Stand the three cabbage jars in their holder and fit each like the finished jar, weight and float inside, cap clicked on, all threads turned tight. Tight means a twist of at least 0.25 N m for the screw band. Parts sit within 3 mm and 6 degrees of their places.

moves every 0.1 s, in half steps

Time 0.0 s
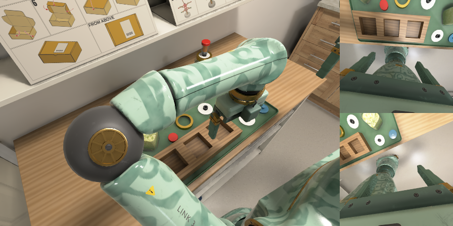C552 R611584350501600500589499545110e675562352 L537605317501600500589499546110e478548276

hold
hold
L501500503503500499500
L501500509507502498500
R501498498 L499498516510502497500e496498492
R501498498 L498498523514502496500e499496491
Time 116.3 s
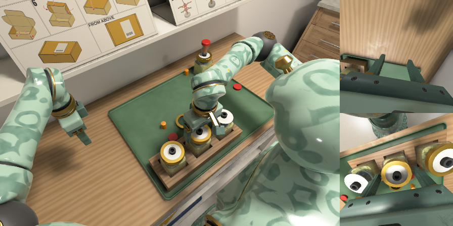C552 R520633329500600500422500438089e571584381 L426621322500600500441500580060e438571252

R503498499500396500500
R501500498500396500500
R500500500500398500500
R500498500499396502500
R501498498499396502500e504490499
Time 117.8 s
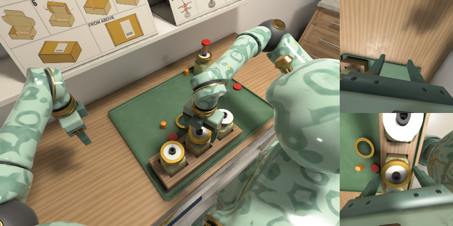C552 R520633329500600500581500442089e572574379 L427621323500600500441500580060e438571252

R501500498500414500500
R501498498499396502500
R500498500499396502500
R502498501500396500500
R500498500502396501500
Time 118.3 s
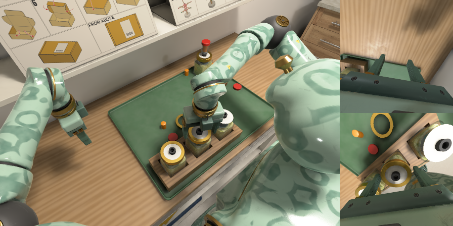C552 R520633329500600500596500528089e573571378 L427621323500600500441500580060e438571252

R501498498502396501500
R501500498500396500500
R500500500500396500500
R502498501500404500500
R503498499500438500500
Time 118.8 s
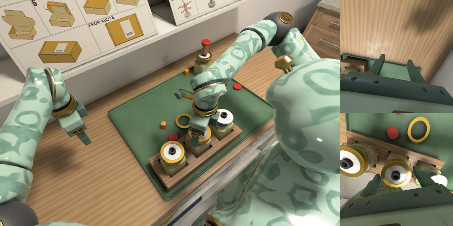C552 R520633329500600500540500592089e574568377 L427621323500600500441500580060e438571252

hold
hold
R500500500500500500460
R500500500500500500460
R500500500500502500460
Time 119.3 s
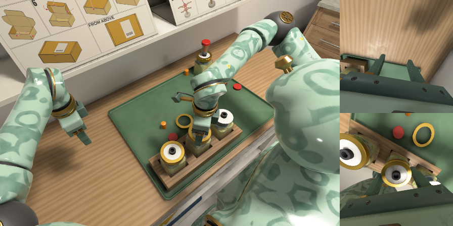C552 R520633329500600500523500597075e574567377 L427621322500600500441500580060e438571252

R500500500500502500490
R500500500500508500490
R500500500500544500490
R500500500500582500500
R500500500500600500500
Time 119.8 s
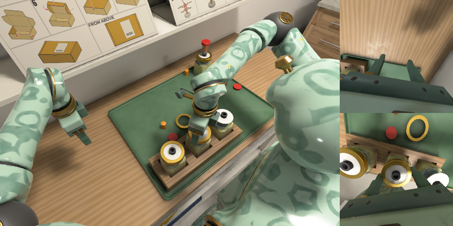C552 R520633329500600500553500585075e574568377 L427621322500600500441500580060e438571252

R500500500500604500500e498514506
R500500500500604500500
R502500501500604500500
R502500501500606500500
R502500501500604500500
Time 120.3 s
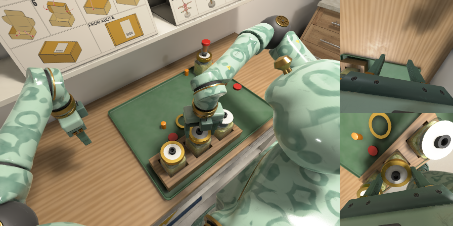C552 R520633329500600500600500503075e573571378 L426621322500600500441500580060e438571252

R502500501500604500500
R502500501500606500500e496520505
R502500501500604500500
R502500501498604499500
R502500501498604499500
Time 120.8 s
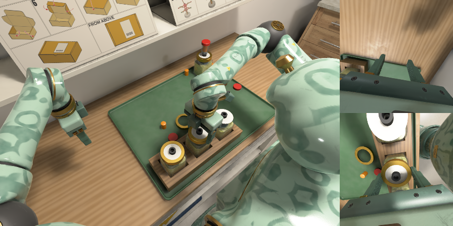C552 R520633329500600500558500418075e572576379 L426621322500600500441500580060e438571252

R503500499500604500500
R503500499500604500500
R503500499500604500500
R502500501500604500500
R501500498500604500500e494526504
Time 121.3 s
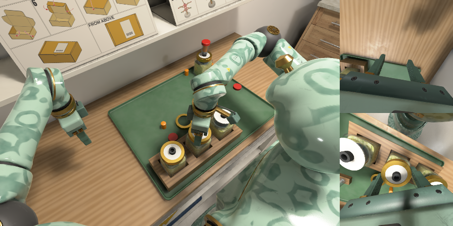C552 R520633329500600500473500404075e571580380 L426621323500600500441500580060e438571252

R501500498500604500500
R502500501500598500500
R502500501500570500500
R502500501500540500500
R502500501500524500500
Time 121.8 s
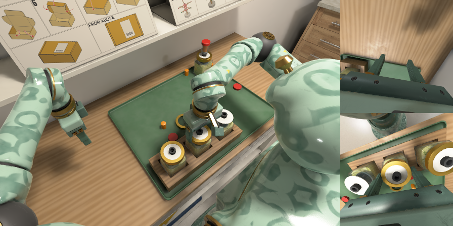C552 R520634329500600500414500448075e570585381 L426621322500600500441500580060e438571252

hold
hold
R501500503500514500514
hold
hold
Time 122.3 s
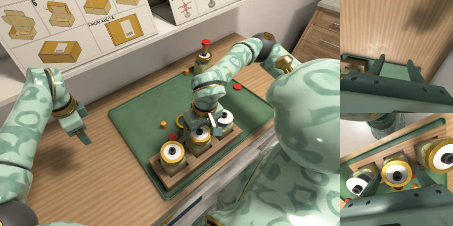C552 R520634329500600500412500453089e570585381 L427621323500600500441500580060e438571252

hold
R501498498500496500500
R501498498500462500500
R500498500500426500500
R501500498500408500500
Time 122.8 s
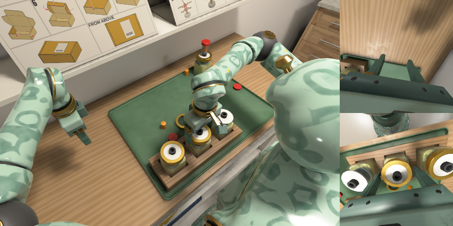C552 R520634329501600500427500432089e571583381 L427621323500600500441500580060e438571252

R501500498499406502500
R501498498499406502500
R502498501500406500500
R502498501502406501500
R500500500500406500500
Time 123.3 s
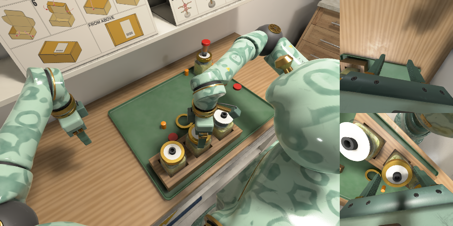C552 R520634329500600500498500400089e572577380 L427621323500600500441500580060e438571252

R501500498500406500500
R502494501500410500500
R508468503499438502500
R516444510499466502460e525474502
R541448527500472500460
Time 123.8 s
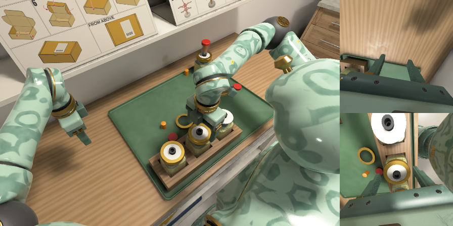C552 R521629330500600500565500424086e575571379 L426621323500600500441500580060e438571252

R565468546500468500469
R575482553500464500500
R572492550501464498500
R561496544501464498500
R548498533501466498500
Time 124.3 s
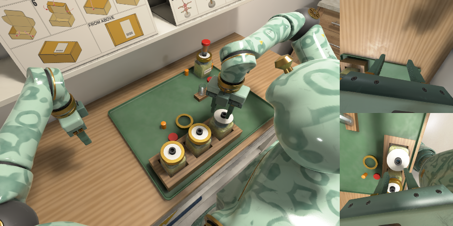C552 R539622343499600500587500451040e598570386 L427621323500600500441500580060e438571252

R530498519501478498500
R512498508
hold
hold
hold
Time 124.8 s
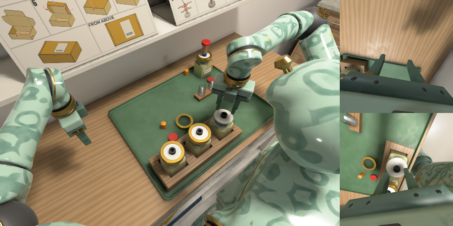C552 R543622346500600500592500460040e603570386 L426621322500600500441500580060e438571252

R503518499
R503536499500500500490
R500536500
R500526500
hold
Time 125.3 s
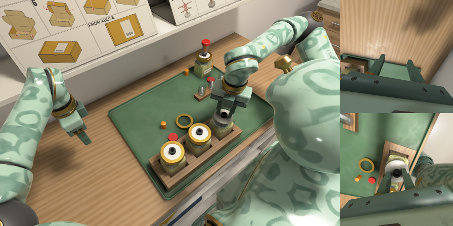C552 R543629346500600500592500460030e602573388 L427621323500600500441500580060e438571252

R501504498
hold
R502500501500500500470
R502498501
hold
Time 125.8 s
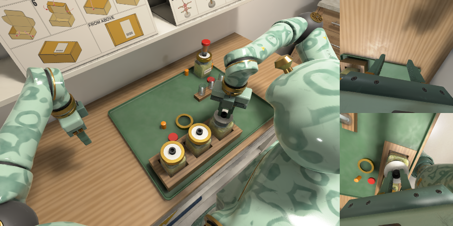C552 R543630346500600500592500460020e602574388 L427621323500600500441500580060e438571252

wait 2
R503498499
hold
R502500501
R502502501
R502504501
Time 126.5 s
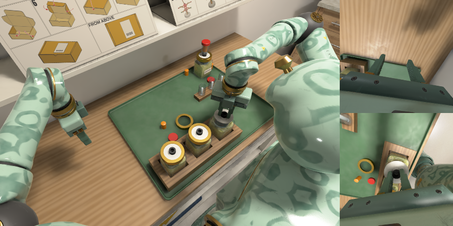C552 R543630346500600500592500460020e602574388 L427621323500600500441500580060e438571252

R503504499
R501504498
hold
R500502500
hold
R500502500499500502515
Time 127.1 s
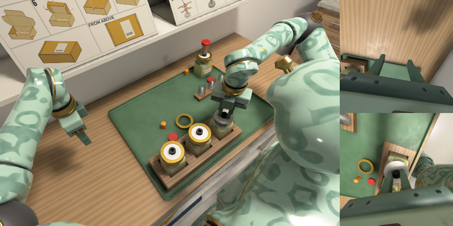C552 R543630346501600500592499460019e602574388 L427621322500600500441500580060e438571252

hold
hold
hold
R491486501
R474462508500498500500
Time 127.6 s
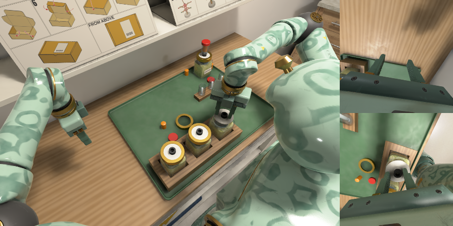C552 R542629347500600500592500460034e602574388 L427621323500600500441500580060e438571252

R452450517500494500540
R430452531500490500540
R420480536502486501540
R420522536502482501520
R428558530500484500500
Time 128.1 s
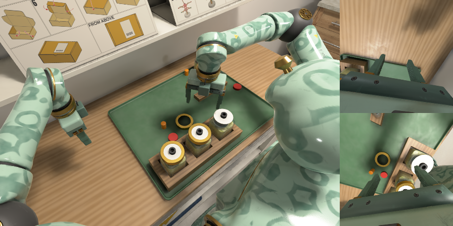C552 R525624354501600500595499470095e590569384 L426621322500600500441500580060e438571252

R439578523499486502500
R449588520501486503500
R455592520501486503500
R466588520501488503500
R480578516501492503500
